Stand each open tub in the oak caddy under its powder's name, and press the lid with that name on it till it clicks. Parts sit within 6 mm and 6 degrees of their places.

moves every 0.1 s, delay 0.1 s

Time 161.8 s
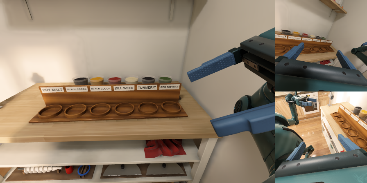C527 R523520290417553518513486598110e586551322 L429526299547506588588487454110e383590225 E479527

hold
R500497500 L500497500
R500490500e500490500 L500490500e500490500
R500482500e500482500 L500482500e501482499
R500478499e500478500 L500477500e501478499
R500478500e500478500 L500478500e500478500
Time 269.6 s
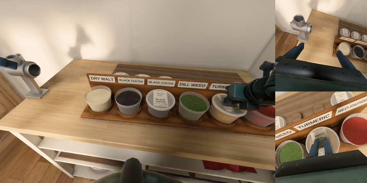C541 R590582333516581556596500472018e634539249 L402540326508570570599500489110e367555246 E498541

R500517500
R500517500
hold
hold
R500506500
R500494500496500501540
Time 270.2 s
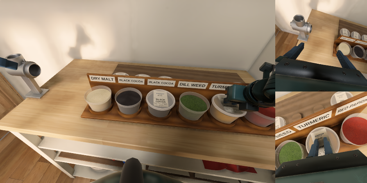C541 R590582333517580558596500472018e634540249 L402540327508570571599500489110e367555246 E498541

R500474500498500501540
R502457500499502501540
R508459505497506502540e497491511
R515469512496511504540e495491517
R519482517495515505540e495492519
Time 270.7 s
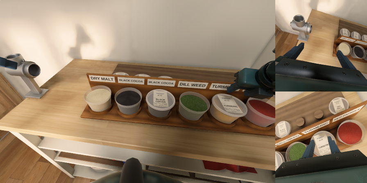C541 R591568333517583553595501468048e633538251 L402540326508571570599500489110e367555245 E498541

R521494519494516505540
R521499520494516506540
R521501519495516506535
R521501519495516505500
R521501519495517505500
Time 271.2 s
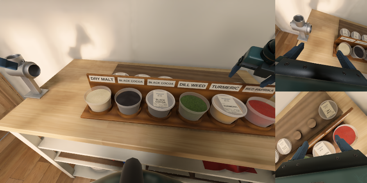C541 R602564343520590538581507442093e630535262 L402540326508571570599500489110e367556245 E498541

R521501519495517506500
R521501519495516506500
R521501520494516505500
R520501520494516505500
R520501519495516506500
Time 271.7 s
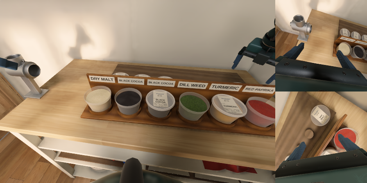C541 R614564353519596522558507419110e625533274 L402540326508571570599500489110e367556245 E498541

R521500520495516506500
R521500520495516505500
R519503520495516505500
R517516517496514504500
R513532513497511503500
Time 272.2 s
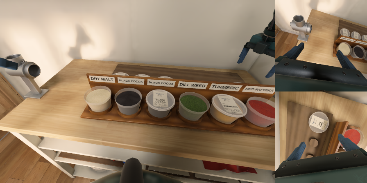C541 R625565364511599506530503405110e614531289 L402540326508571570599500489110e367556245 E498541

R508544508498507501500
R501550503
R498545500500500500500
R498534499
R498520500
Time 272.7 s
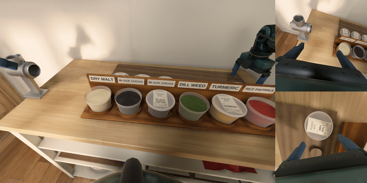C541 R628587368509600501519499402110e610539294 L402540326508571570599500489110e367556245 E498541

R499508500
hold
hold
hold
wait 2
R499507500
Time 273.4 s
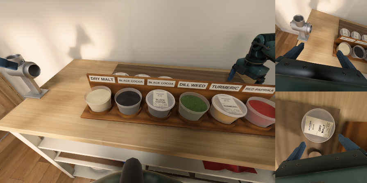C541 R628593368508600501519500402110e610541293 L402540326508571570599500489110e367556245 E498541

R498514501
R501516502
R504513502
R504508501
hold
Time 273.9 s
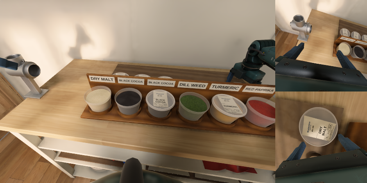C541 R628599368508600501519500402110e610544294 L402540326508571570599500489110e367556245 E498541

hold
R500500500501500500495
hold
hold
hold
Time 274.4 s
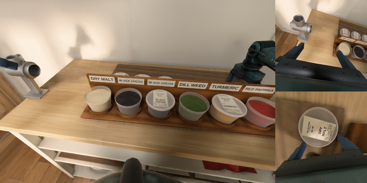C541 R629599368508600502519501402105e610544294 L402540326508571570599500489110e367556245 E498541

R500500500499500500490
hold
hold
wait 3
R500500500501500500515
hold
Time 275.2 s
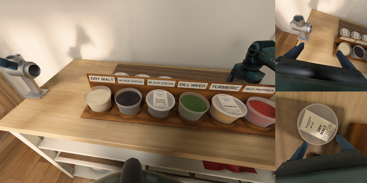C541 R629599368508600501519500402095e609544294 L402540326508571570599500489110e367556245 E498541

hold
hold
hold
hold
R497496500
R495491499
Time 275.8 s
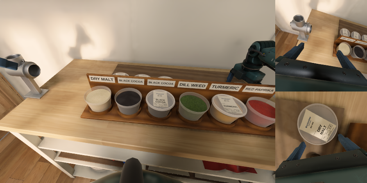C541 R628599368508600502519501402110e610544294 L402540326508571570599500489110e367556245 E498541

R497487499
R500485500
R500489501
R500495501
hold
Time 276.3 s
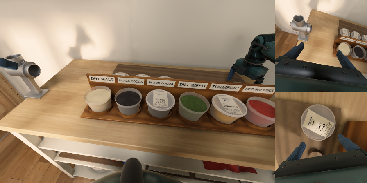C541 R627593368508600502519501402110e610542293 L402540326508571570599500489110e367556245 E498541

hold
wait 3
R500500500500501497500
R500500501500502493500
R501501502501503490500
R501502502501504487500e501496499
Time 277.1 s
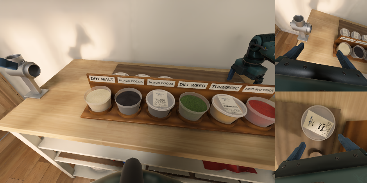C541 R627593369513599502517500402110e610541293 L402540326508571570599500489110e367556245 E498541

R502502502501505485500
R501501502501505485500
R501501502502504485500
R501500502502504485500
R501500502501505485500
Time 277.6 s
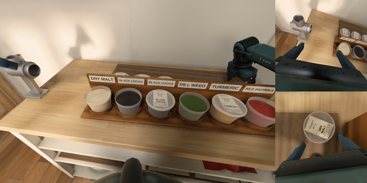C541 R628594370539592502509498400110e610540294 L402540326508571570599500489110e367556245 E498541

R500500503501505485500
R500501502501505484500
R500501501501504485500
R500500501501503488500
R500500501501503491500
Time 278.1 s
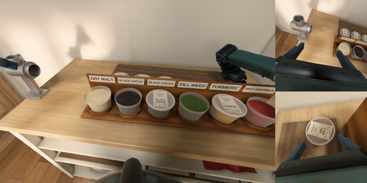C541 R628594371564577499499499400110e605542298 L402540326508571570599500489110e367556245 E498541

R500500501500502494500
hold
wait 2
R500500500
hold
hold
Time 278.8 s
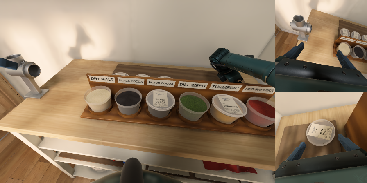C541 R628594371571571497496500400110e602543300 L402540326508571570599500489110e367556245 E498541

R502507500
R505515500
R507516500
R508513500
R506508500
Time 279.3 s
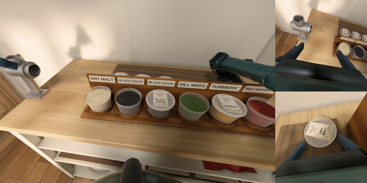C541 R631599371571571497496500400110e602545300 L402540326508571570599500489110e367556245 E498541

hold
hold
R500500499500500500495
hold
hold
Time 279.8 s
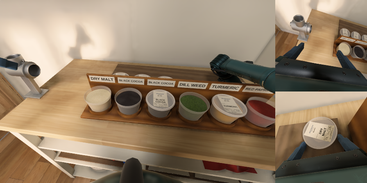C541 R632601371571571497496500400106e602546300 L402540326508571570599500489110e367556245 E498541

hold
R500500500500500500490
hold
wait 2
R500495500
R500487500
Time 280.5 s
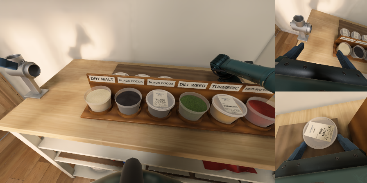C541 R632601371571571497496500400105e602546300 L402540326508571570599500489110e367556245 E498541

R500476501
R501466501
R502459500
R503456499
R502456500
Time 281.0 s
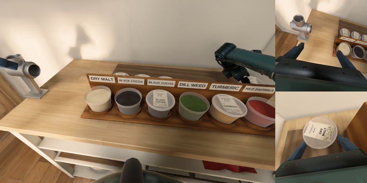C541 R632586371571571497496500400105e604539299 L402540326508571570599500489110e367556245 E498541

R501457500
R500463500
R500472500
R500484500
R500493501
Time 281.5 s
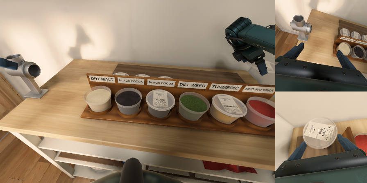C541 R633565371570571497496500400105e604531298 L402540326508571570599500489110e367556245 E498541

hold
hold
hold
B500501499
B500505498
B501509497
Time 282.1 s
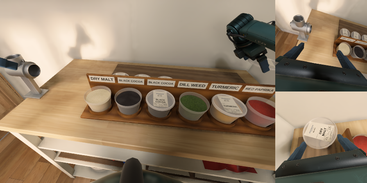C541 R633564371571571497496500400105e604530299 L402540326508571570599500489110e367556245 E498541

B501514495
B502518492
B502522490
B502525489
B503529489
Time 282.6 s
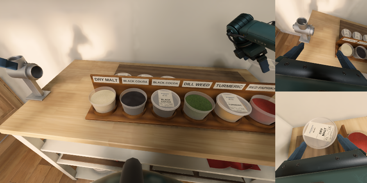C541 R633564371571571497496500400105e605530299 L402540326508571570599500489110e368556245 E498541

B503532487
B503533486
B503535485
B504537485
B504537485
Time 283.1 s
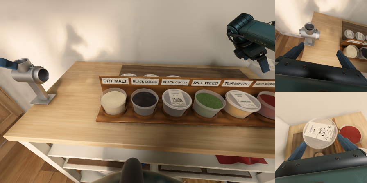C541 R633564371571571497496500400105e605530299 L402540326508571570599500489110e369556244 E498541

R500500500 B504537485
B503536485
B503534485
B503533486
B503530487
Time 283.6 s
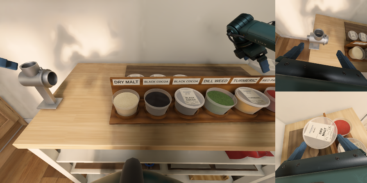C541 R633564371571571497496500400105e605530299 L402540326508571570599500489110e369556245 E498541

B503528488
B502525490
B502520492
B501516493
B501512495
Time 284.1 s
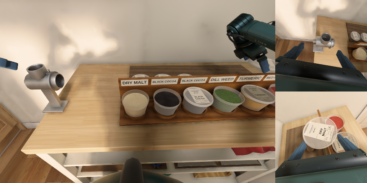C541 R633563371571571497496500400105e605530299 L402540326508571570599500489110e368556245 E498541

B501508497
hold
hold
hold
hold
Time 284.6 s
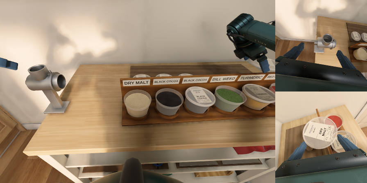C541 R633564371571571497496500400105e604530298 L402540326508571570599500489110e367556245 E498541

hold
R491500497500496500500
R481501494500492500500
R471501491501488500500
R464501489501485500500
R459501487501483499500
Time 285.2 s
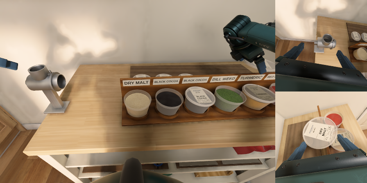C541 R625564369571570506508501400105e609530294 L402540326508571570599500489110e367556245 E498541

R458501487500482499500
R457501487500482500500
R457501487500483500500
R457501486500483500500
R457502486501482500500e502497497
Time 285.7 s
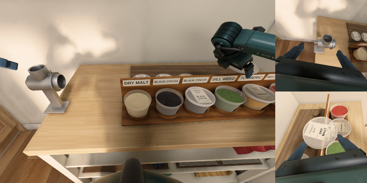C541 R602564362566569530540502408105e614530289 L402540326508571570599500489110e367556245 E498541

R456502487501482500500
R456501487500482499500
R455500487500482499500
R456500487501482500500
R456500486501483500500
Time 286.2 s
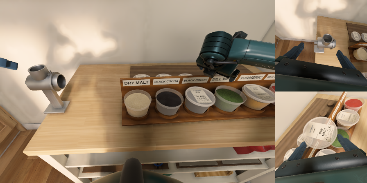C541 R578564354553567552569502427105e614529289 L402540326508571570599500489110e367555245 E498541

R455500486500482500500e490495509
R455500486500482499500e489493510
R455500486501482499500
R455500486501482500500
R455500485500482500500
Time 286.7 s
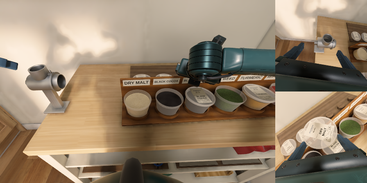C541 R553564347534565568589502454105e608527294 L402540326508571570599500489110e367555245 E498541

R456500485500482500500
R456500485501482500500
R455499485501482499500e477495514
R454500484501482499500e476493514
R454501484501482500500e476497513
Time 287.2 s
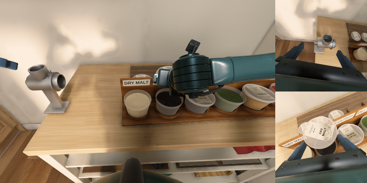C541 R529564339509564576599501487105e598526302 L402540326508571570599500489110e367556245 E498541

R456504484501483500500e476501513
R460515485500484500500e477507512
R464527488500486500500e477512511
R477531495501491500500
R489529502501495500500
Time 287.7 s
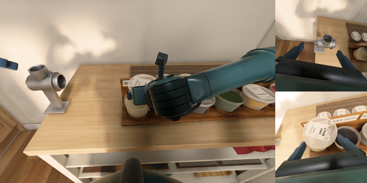C541 R505571331486563576599500517105e584528309 L402540326508571570599500489110e367555245 E498541

R496519503
R499507502
R500501500
hold
hold
